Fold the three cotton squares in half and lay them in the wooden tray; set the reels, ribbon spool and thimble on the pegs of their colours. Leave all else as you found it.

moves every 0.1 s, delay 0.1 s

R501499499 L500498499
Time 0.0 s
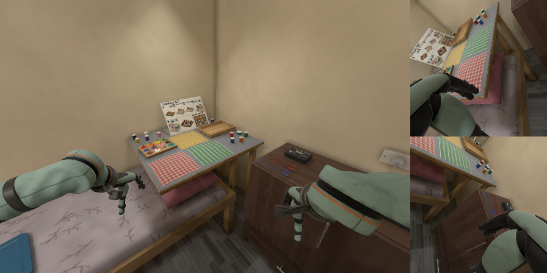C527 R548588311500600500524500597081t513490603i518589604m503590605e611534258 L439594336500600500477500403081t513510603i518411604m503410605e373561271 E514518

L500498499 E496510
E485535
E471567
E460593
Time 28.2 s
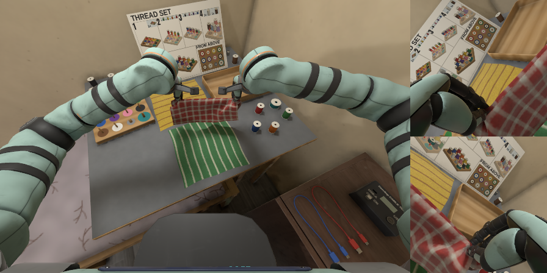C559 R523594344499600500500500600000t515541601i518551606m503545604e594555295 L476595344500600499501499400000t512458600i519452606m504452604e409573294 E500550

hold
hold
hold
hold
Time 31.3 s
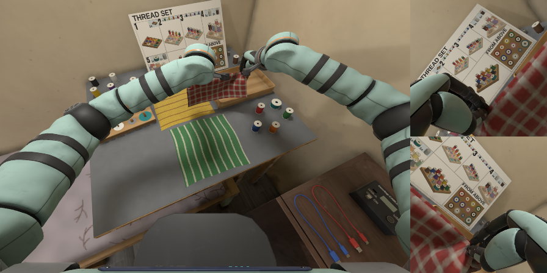C559 R535591378492597523477476594000t515541601i518551606m504544604e597560293 L489592367492597523523524406000t512458600i519452606m504452604e431570301 E500550

R508497522507495501500 L509497514506496501500
R508496522507495501500 L509496514506495501500
R507496522506495501500 L509496513506495501500
R507497523505495501500 L509496513506495501500
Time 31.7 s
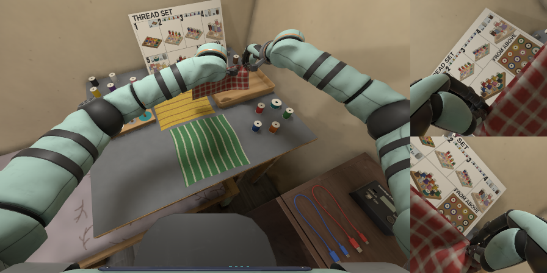C559 R538591388488594531471467590000t515541601i518551606m504544604e595561294 L493591374488595530529532410000t512458600i519452606m504453604e439568303 E500550

R508497522505496501500 L509497514506495501500
R507496519506497501500m501489494 L508497512506496500500
R506496516505497501500 L506497509505497500500
R504497511504497500500 L504496506504498501500
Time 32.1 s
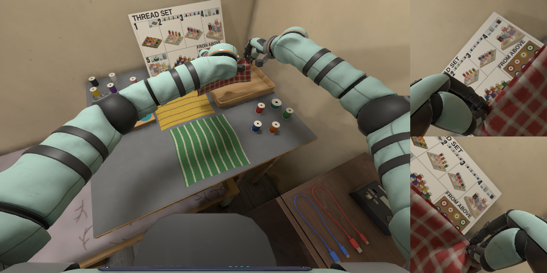C559 R542590399484592537465460585000t515541601i518551606m501543604e589560297 L498590381484592537535540416000t512458600i519452606m504453604e450564303 E500550

R502497507503498500500t503527482 L502497504503498501500
R501497503 L500498501
hold
Ri498472486
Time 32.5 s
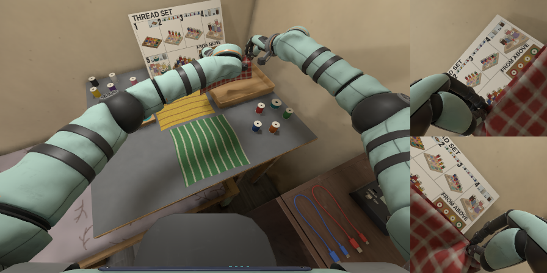C559 R543590402483591539464458583000t515541601i518551606m501543604e587560298 L499590382483590539536543417000t512458600i519452606m504453604e452563303 E500550

R499499498
hold
hold
hold
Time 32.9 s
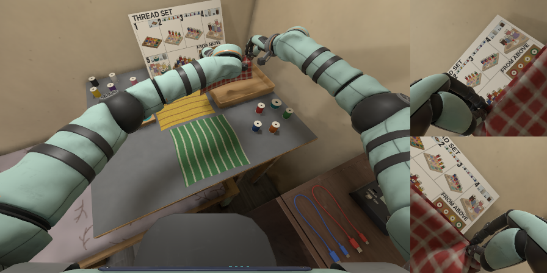C559 R543590402483591539464458583000t515541601i518551606m501542604e587560298 L499590382483590539536543417000t512458600i519452606m504453604e453563303 E500550

hold
R499498498
hold
L498498499
R499497498e500500502 Le499499503
Re502502503 L498498498
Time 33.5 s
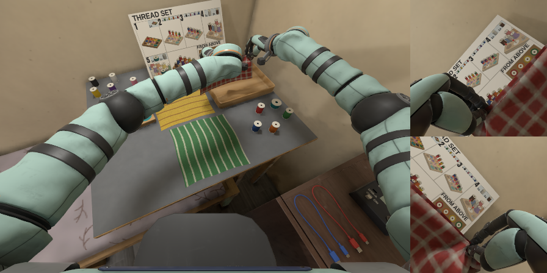C559 R543589402483591539464458583000t515541601i518551606m501542604e588559298 L499589382483590539536543417000t512458600i519452606m504453604e452562303 E500550

Re503506503 L497497498e497507505
Re504507503 Le497509505
Re505509504 Le498512506
R500496497e506510505 Le498514508
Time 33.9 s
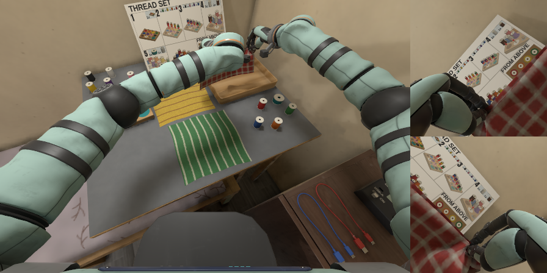C560 R542583399483591539464458583000t515541601i518551606m501542604e590556296 L499583379483590539536543417000t512458600i519452606m504453604e451560302 E500550

Re506511506 Le498516509
Re506513506 Le499517510
R499495498e506513507 Le500518510
Re506513507 L499496498e501519510
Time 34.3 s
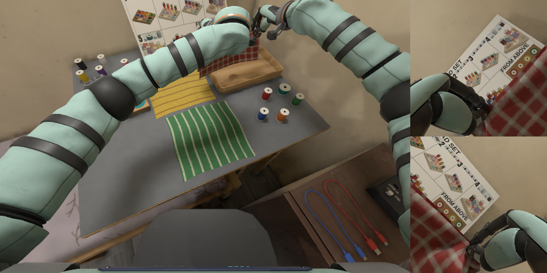C563 R542572393483591539464458583000t515541601i518551606m501542604e594551292 L499572374483591539536542417000t512458600i519452606m504453604e450558301 E500550

Re505514508 Le501519510
Re504514508 Le502519511
Re504514508 Le503520511
R499497498e504515508 L498498498e504520511
